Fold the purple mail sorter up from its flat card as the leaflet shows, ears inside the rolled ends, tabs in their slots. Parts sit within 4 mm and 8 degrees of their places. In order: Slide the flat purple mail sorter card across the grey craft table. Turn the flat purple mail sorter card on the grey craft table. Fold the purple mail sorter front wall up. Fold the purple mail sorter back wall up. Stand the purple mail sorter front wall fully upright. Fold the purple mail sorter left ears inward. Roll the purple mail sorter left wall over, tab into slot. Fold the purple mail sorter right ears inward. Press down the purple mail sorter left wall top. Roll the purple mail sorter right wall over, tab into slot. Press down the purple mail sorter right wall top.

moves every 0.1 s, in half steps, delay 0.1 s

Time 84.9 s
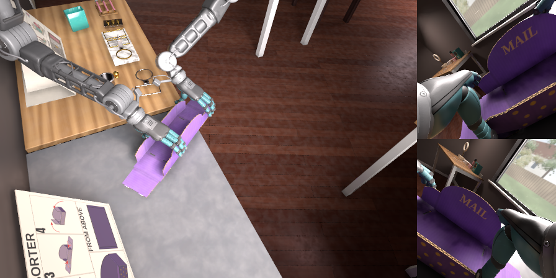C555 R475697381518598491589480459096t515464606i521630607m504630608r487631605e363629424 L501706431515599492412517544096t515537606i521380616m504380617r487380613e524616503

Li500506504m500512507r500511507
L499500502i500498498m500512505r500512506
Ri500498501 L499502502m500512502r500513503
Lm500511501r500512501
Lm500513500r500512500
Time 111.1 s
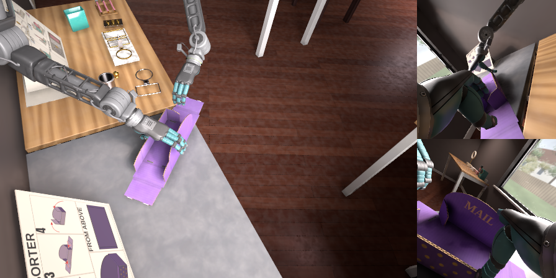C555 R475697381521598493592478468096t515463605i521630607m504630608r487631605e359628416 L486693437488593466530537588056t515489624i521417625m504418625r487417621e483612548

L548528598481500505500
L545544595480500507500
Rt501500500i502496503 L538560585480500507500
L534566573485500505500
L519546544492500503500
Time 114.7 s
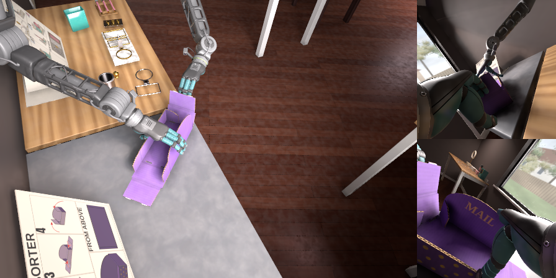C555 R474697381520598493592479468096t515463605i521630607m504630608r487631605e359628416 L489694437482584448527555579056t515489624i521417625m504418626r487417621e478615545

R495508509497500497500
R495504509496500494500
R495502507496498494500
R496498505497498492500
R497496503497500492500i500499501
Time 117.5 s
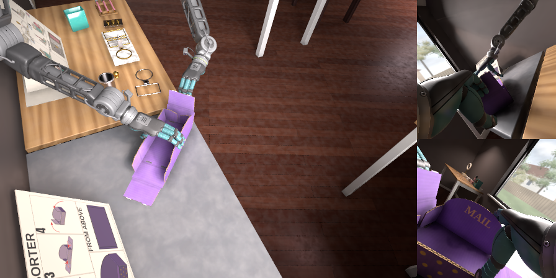C555 R474694382534594489588465470096t515463605i521630607m504630608r487631605e355627419 L489694438482584448527555579056t515489624i521417625m505417626r487417621e477615545

R500508500
R500508500i499499500
Rt499501501
Ri499498501
Ri500498501
L499498497
R498510499 L492492486
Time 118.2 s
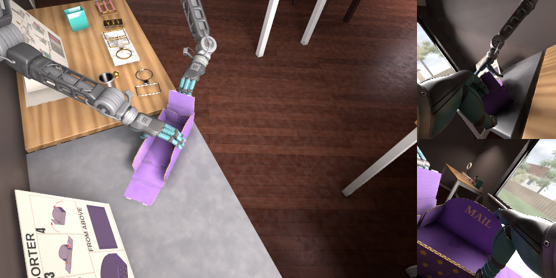C555 R474695382533594489589465469096t515463605i521630607m504630608r487631605e355627419 L489694438482584448527555579056t515489624i521417625m504417625r487417621e477615545

R498512499 L487486473
L484482468m499500500e498506493
L484482468
L484482468
Ri500499502 L487482467m500499500
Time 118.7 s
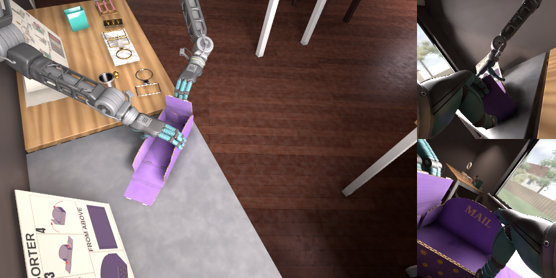C555 R474695382533594489589465469096t515463605i521630606m504630608r487631605e356628419 L486690431482584448527555579056t515489624i521417625m503418625r487417621e478616544

L487488467
L487496467
L488506465
Ri500497502 L488514465i499498500m501499500
L488522470
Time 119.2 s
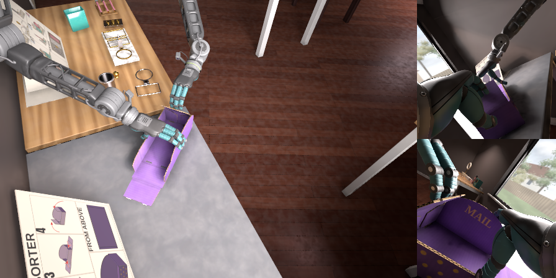C555 R475695382533594489589465469096t515463605i521631607m504630608r487631605e356628419 L482690422482584448527555579055t515489624i521420625m504418625r487417621e480619540

L490530477i499497500
L494536483
L496536488i500499500
L498524495i501500500
Ri501497502 Li501501500
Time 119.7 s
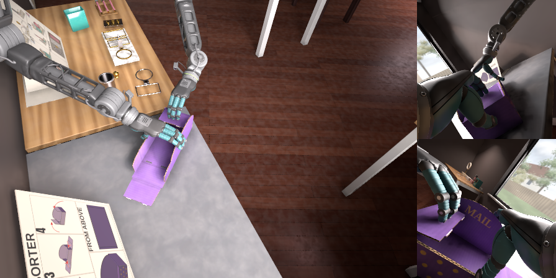C555 R475695382533594489589465469096t515463605i521630607m504630608r487631605e356628419 L480697416482583448527555579057t515489624i520417625m504417625r487417621e478623532

Lm500500501
hold
Ri500497502 L500502500503500499500t500495500i500505500m499500500r500505500
L498508499510500497500
L499512497517500496500t500495500i500505500r500505500e525498501
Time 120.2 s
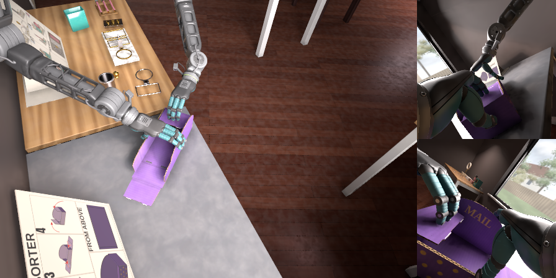C555 R475695382533594489588465469096t515463605i522629607m504630608r487631605e356628419 L480698416482584449527554580054t515487624i521419625m504416625r487420621e478623531

L499512497520500493500t500496500i500499500r500505500
L498510499520500493500t500496500r500505500
L498508499520500493500t500495500i500504500m500502500r500501500
Ri499498501 L497508501522500493500t500495500
L497508501524500494500t500495500i500506500m500503500r500501500
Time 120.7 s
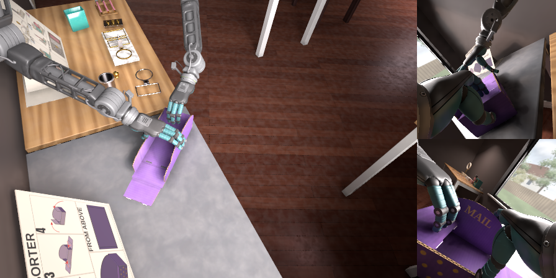C555 R475695382533594489588465469096t515463605i521629607m504630608r487631605e356627419 L481701417489594468530534589045t515480624i521421625m504418625r487425621e487623531

L499508502524500492500t500495499i500506499m500504499
Ri500499501 L500510504525498490500i500506499r500502500
L500510504524498492500t500497500i500506500m500503500
L500508504522500493500t500497500e483508483
L502506505519502495500i500505500m500502501e499506485
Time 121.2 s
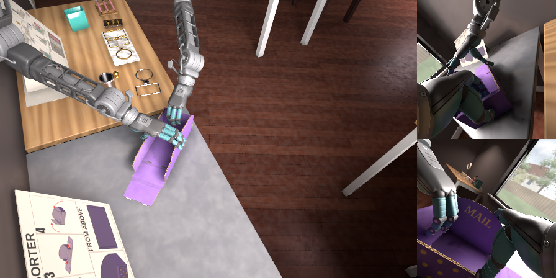C555 R475695382533594489589465469096t515463605i521630607m504630608r487631605e356627419 L481703418495599487531514594036t515475624i521425625m504422625r487426621e479625528

L502504505517500494500t500497499i500506499m500503500r500501500e502504488
L499502502512500496500t500497499
L500502500505500498500t500497499m500503499
L499502502t500498500i499505500r500501500
hold
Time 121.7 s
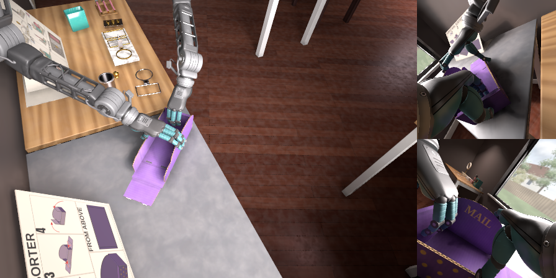C555 R475695382533594489589465469096t515463605i521630607m504630608r487631605e356627419 L481704418499600497532503595029t515471623i521428625m504426625r487427621e479626525

R499500502500500500500 L500500500
Ri500499502 L500500500t500498500i500505499m500502500
Li500505499r500501500
Lt500496499i500505499m500502500
Ri500498501 Lt500495499i500506499m500502500
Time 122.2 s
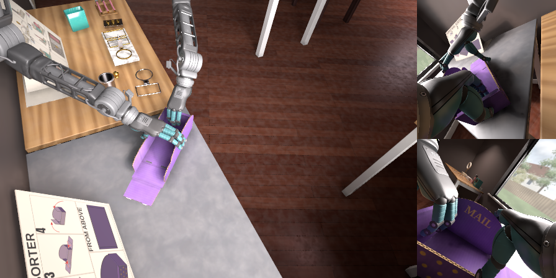C555 R475694382533594489589465469096t515463605i521630607m504630608r487631605e356627419 L481704418499600497532503595025t515470623i521430625m504428624r487428621e479626525

Lt500494499i500507499r500501500
L504502501t501493498i500507498m500502500
L504502501503500499500t501492498i500508498m500502500r500501500
Rt500501501 L503500499507500498500t501491498i500508498m500503500r500502500e507502494
L501500498508500497500t500492498i500508499e511502494
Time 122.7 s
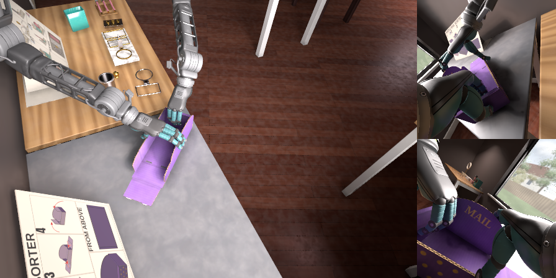C555 R475694382533594489589465469096t515463605i521630607m504630608r487631605e356627419 L482704419499600499532501595019t516466623i521434625m504431624r487430621e479626524

Lt500490497i500508498m500502499
L500500500497500501500t501488496i499510497m500503499r500502500
Ri501498500 L501500503490500505500t501487496i499511497
L501498503483502506500t501486495r500502500
Rt501501500 L499498504478502507500t501485495i500511497m501503500r500502500
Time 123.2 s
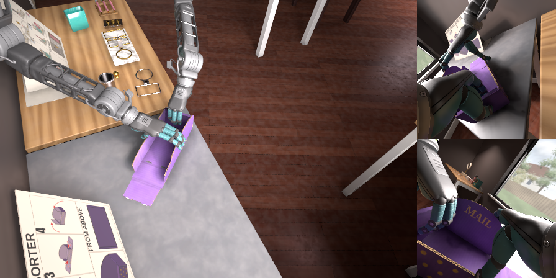C555 R475694382533594489589465469096t515463606i521629607m504630608r487631605e356627419 L482704419498600496532504595016t516466623i521435625m504433624r487433621e481626525

Ri501500501 L499498502478500507500t501484494i500512496r500502499
L500498500482500508500t501483494i499513496m500504499r500503499
L500498500487500506500t502482493i499513496
L501498498493500502500t502480493i499514496m500505498
L498498499500500500500t502479492
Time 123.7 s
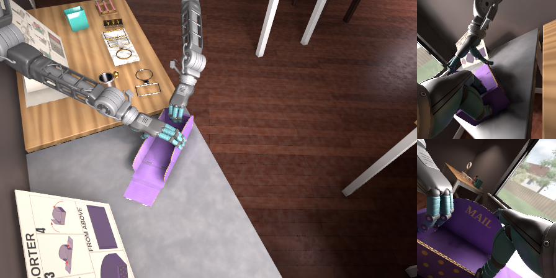C555 R475694382533594489589465469096t515464605i521630607m504630608r487631605e356627419 L482704419493598481531520593015t516465623i521436625m504434624r487435621e488623530

Rt501500500 L499500497513500494500t502478491i500515495
L500500496524500492500t503477490i500516494m500506498
L498502495529500492500t503476490i499518494
L500504496525500490500t503474489m500506498
Rt501500500i500498501 L500504500516498493500t503472487
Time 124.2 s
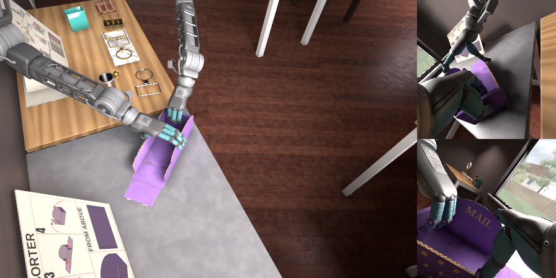C555 R475694382533594489589465469096t515463605i521630607m504630608r487631605e356627419 L482704419498600497533504594014t516465623i520437625m504436624r487436620e482625526

hold
Lt503469486i500517494r501502500
Rt500499500 Lt504468485i500518494
L503504503499500502500
L502504505487500506500
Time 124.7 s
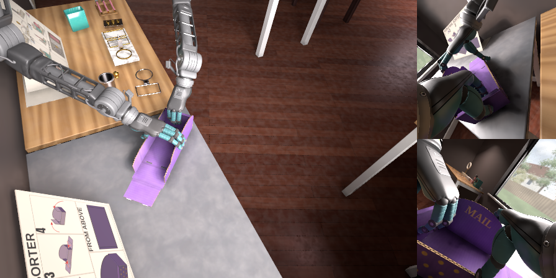C555 R475694382533594489589465469096t515463605i521629607m504630608r487631605e356627419 L481704418500600500532500595014t516466624i520437625m504436624r488436621e479626524

L502502507476500508500
L500500506471500508500r500503499e550484532
Rt501500499 L500500504470500510500
Rt501500499 L503498503473500509500
Rt499500499 L503498503480500507500t503472486i500520492m500507497r500505499
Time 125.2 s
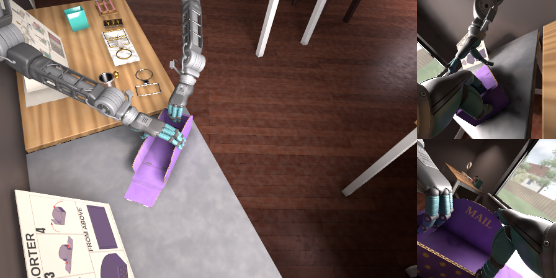C555 R474694382533594489589465469096t515463605i521630607m504630608r487631605e356627418 L482704419492597478531524592011t516462623i521436625m504436624r488436621e489623530

Ri501499502 L501500503490500505500
L499498497500500500500t503476488e494502500
Rt501500500 L496498494512500496500t503476488i498518493m501506498e450514496
Ri502498502 L496500494524500492500
R499504502t502500500i502497502 L500502496531498491500
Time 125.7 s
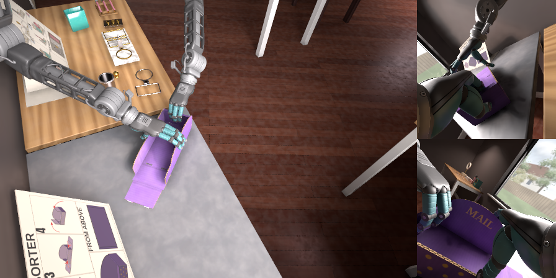C555 R474694382533594489588465469096t513463605i520631607m504630608r487631605e356627419 L481704419492597477532524592004t516459622i521440625m504439623r488439621e493622531

Rt502500500 L503502497532498489500
Rt502500500 L503502497530498490500
L503502499523500492500t503474487i499518493m500506499r500502499
L502502501513500494500
Rt501500500
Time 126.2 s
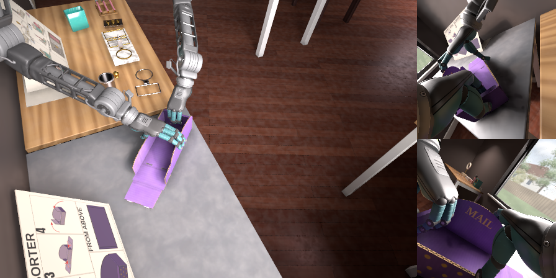C555 R475694382533594489588465469096t515463605i522630607m504630608r487631605e356628419 L481704419500600501533499595004t516459622i519441624m504440624r488440620e479626524

hold
hold
R501492498499498502500i500497502
R501478492501496503500
R500468489500496504500t500500501i500498501 L506502502
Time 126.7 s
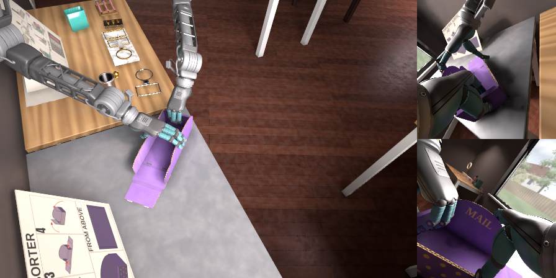C555 R475693381532594489589466470096t515463605i522628608m504630608r487631605e356627418 L482704419500600501532499595004t515459622i519441624m504440624r488440620e479626523

R500466489502500507500t500501501i500501499 L507502503500504500500e519498501
R498464493505504510500i500502498 L514502508500510500500e533496502
R497462492506508513500 L519504512502514501500e538496502
R487472484505512515500 L521504512502516501500e540496501
R480488479506514513500 L523504513501516498500t503473486i501518493m500506497r500501500e544494502
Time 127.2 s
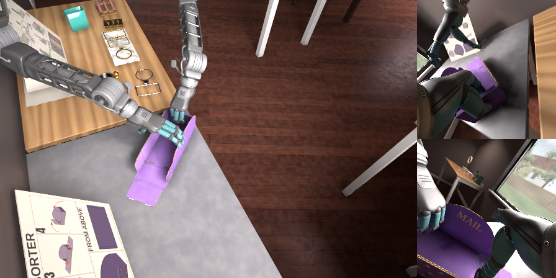C555 R473684378522597491590476464096t515464606i522629607m504630608r487631605e355627416 L486704420500600501541499591004t515459622i519441625m504441624r488440620e487625524

R475496477506514513500 L523504513501518498500e542494501
R473498476506512513500 L523504513502518501500e539494500
R473504476506510513500 L521504512502514501500e533494498
R476512478506506513500 L518504509500512500500
R478520474506500513500 L510506508
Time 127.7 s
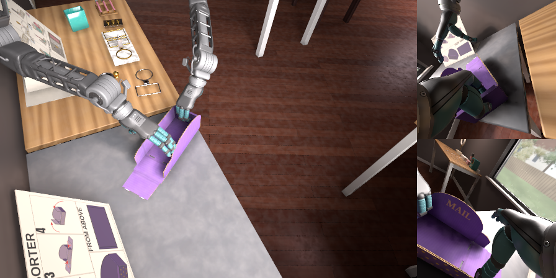C555 R466684372511599495588488455096t515464606i522629607m504630608r487631605e354627416 L491704423501600501552499585003t516459622i520441625m504441623r488441620e495624524

R482522469506494513500 L503508503
R488516480
R496506494501498503500 L499508502
R499502502
hold
